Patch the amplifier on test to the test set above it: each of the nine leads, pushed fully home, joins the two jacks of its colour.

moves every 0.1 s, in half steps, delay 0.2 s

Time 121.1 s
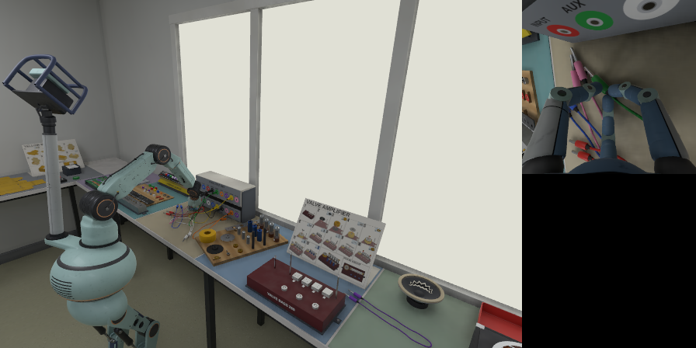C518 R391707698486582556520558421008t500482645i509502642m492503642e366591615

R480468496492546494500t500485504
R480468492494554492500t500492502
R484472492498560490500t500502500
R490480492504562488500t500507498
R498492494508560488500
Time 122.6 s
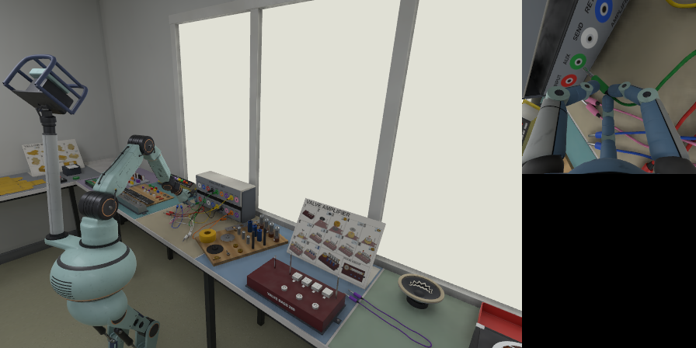C518 R390698696548575545455565439011t500476646i509502642m492503642e345581618

hold
R502500504
R506502510500502500500
R510502516
R512502518500502502500
R514500518
R512500514
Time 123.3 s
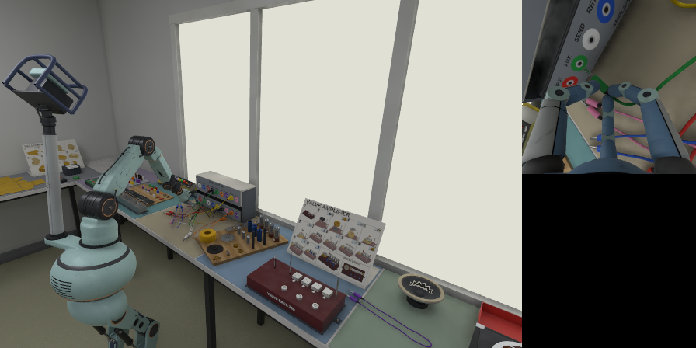C518 R392698699548575545454565439011t500476646i509502642m492503642e346583620

R508500510
R506500508
hold
hold
hold
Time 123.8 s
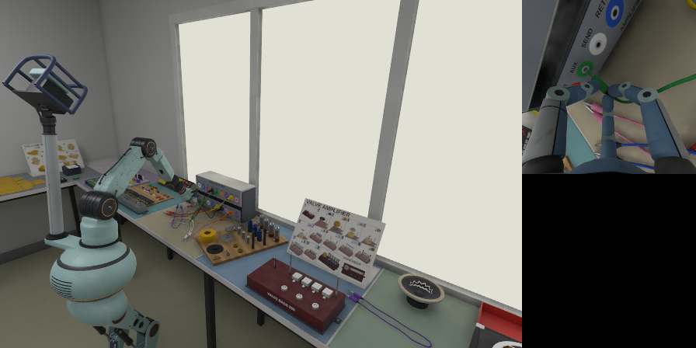C518 R394699702548576544454565440011t500476646i509502642m492503642e347585620

R506498508
R514496518
R518496522
R518498522
R520498524
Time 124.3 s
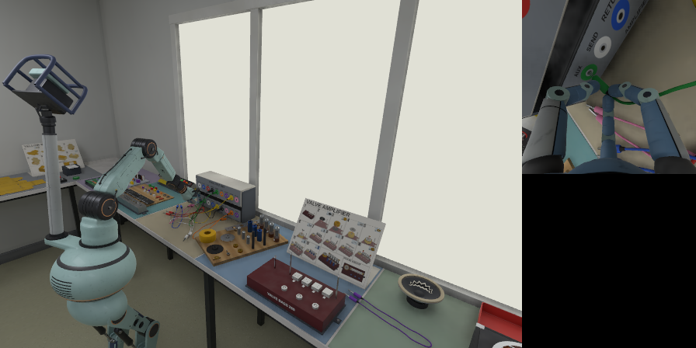C518 R397698705548576544453565440013t500476646i509504642m493505642e348587621

R524496526
R526496530t500501500
R524498528
R518496522
R514502516
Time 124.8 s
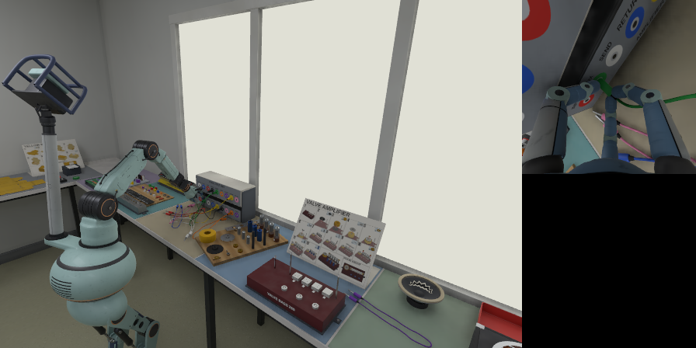C518 R400696708547576544453564439018t500477646i510511643m493511642e349589622

R504508502
R492514490
R492514490
R494508494
Ri485498492m514498492
